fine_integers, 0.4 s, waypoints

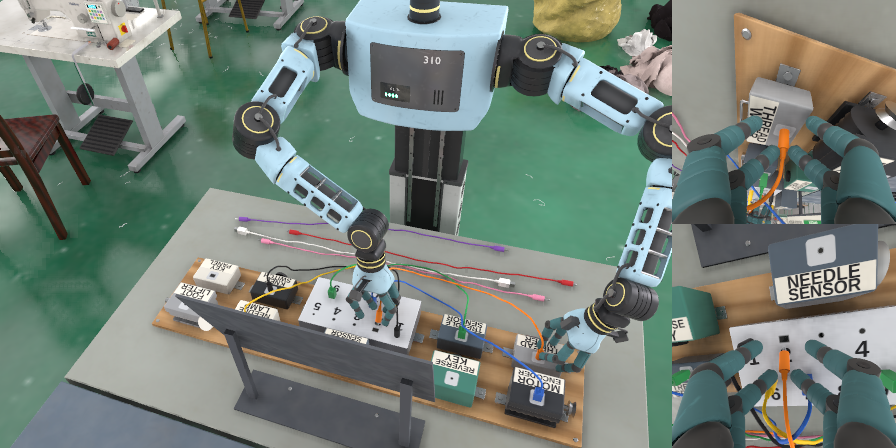R 451 7 111, 16 10 -98, -12 -98 -13, 43, tips 18 -30 131, 19 29 131, -19 15 131, -19 -15 131. L 420 380 74, 7 -43 -90, 96 26 -6, 44, tips 19 30 131, 19 -30 131, -19 -12 131, -19 12 131. Base. Camera 1119 225 1085, -65 -29 -70, -33 94 -7
45124,730,11051,-30094,2044,-2383,4292,1835,-2962,13109,1857,2950,13082,-1857,1493,13124,-1857,-1509,13116,41997,38001,7385,16764,22224,-4476,4418,1856,3020,13142,1857,-3019,13110,-1857,-1206,13135,-1857,1249,13125,0,0,0

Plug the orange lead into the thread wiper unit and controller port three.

45022,772,10918,-30077,2050,-2452,4273,1833,-2964,13106,1857,2907,13078,-1857,1504,13120,-1857,-1520,13113,42043,37979,7336,16759,22237,-4460,4395,1856,3023,13145,1857,-3006,13155,-1857,-1160,13042,-1857,1282,13047,7,-6,0
